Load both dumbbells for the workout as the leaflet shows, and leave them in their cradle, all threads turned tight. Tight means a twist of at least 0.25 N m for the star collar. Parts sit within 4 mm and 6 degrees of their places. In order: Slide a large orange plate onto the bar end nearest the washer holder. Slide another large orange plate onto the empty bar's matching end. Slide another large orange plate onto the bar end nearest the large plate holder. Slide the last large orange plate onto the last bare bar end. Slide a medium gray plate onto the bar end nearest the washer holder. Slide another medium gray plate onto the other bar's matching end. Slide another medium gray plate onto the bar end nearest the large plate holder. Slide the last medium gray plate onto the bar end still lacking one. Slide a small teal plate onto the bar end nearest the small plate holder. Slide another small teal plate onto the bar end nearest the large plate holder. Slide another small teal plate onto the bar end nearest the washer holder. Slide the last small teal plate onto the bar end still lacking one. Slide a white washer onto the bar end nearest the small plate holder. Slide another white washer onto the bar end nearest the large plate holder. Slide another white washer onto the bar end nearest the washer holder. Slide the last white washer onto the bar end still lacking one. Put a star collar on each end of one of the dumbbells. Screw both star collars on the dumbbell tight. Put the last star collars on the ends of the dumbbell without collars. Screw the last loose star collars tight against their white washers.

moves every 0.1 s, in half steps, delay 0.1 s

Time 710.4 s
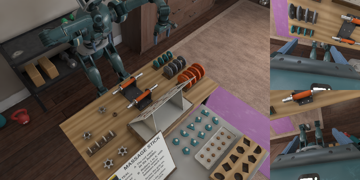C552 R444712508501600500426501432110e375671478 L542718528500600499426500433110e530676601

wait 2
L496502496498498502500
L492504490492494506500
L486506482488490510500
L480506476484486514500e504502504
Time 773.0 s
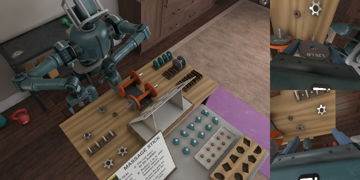C552 R419741408500600500426500432110e345699421 L452761456495600507433492574095e507689505

L482616488e480560466
L496608496e490558476
L502578498e496544486
L504540500500500500500e498522494
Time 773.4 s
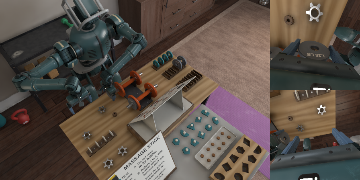C552 R419741408500600500426500432110e345699421 L450781455494600506433492574095e504698500

L502512500e498506498
Le502498502
hold
hold
L504496504
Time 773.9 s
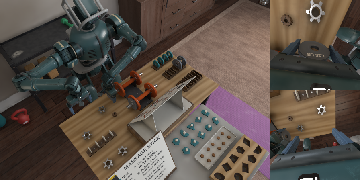C552 R419741408500600500426500432110e345699421 L450785455494600506433492574095e504701499

L506498508
L508498510
L510496508
L510496508
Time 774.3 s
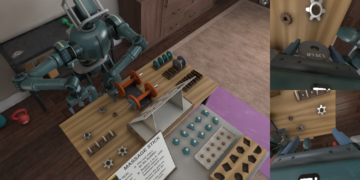C552 R419741408500600500426500432110e345699421 L451785456494600506433492574095e505701500

L512496510
L520496520
L530496528
L536498534e534488528
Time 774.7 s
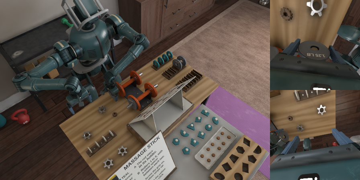C552 R419741408500600500426500432110e345699421 L455785460494600506433492574095e510700504

L536498534e530484528
L530496528e524486524
L522496520e518492518
L512496510
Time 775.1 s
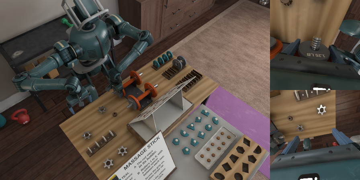C552 R419741408500600500426500432110e345699421 L461785465494600506433492574095e515698508

L504500504500500500513
hold
hold
hold
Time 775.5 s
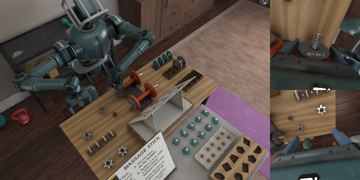C552 R419741408500600500426500432110e345699421 L463785467494600506433492574108e516698509

hold
hold
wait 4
L498472496
L498440490500496500500
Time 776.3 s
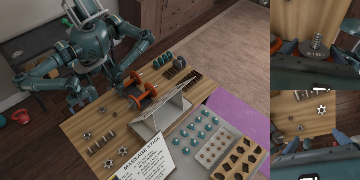C552 R419741408500600500426500432110e345699421 L463783467494600506433491574108e516697510

L502414486500486498500e496454514
L508404488502476498500e498446520
L532416504502466498500e514450538
L558442524502456498500e530460556
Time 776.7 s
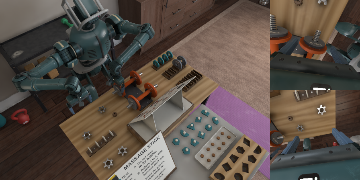C552 R419741408500600500426500432110e345699421 L465764465495600506422492562108e517686515

L576474542502446496500e540470568
L584496550504434494500e544478574
L586510554504430494500e540486574
L584514554502430496500e536490574
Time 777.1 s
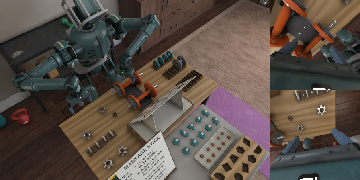C552 R419741408500600500426500432110e345699421 L483762475496600505402495520108e526681530

L586516554502428496500e534494578
L586516552502428496500e528496576
L584518552502430496500
L584516554502430494500e528514580
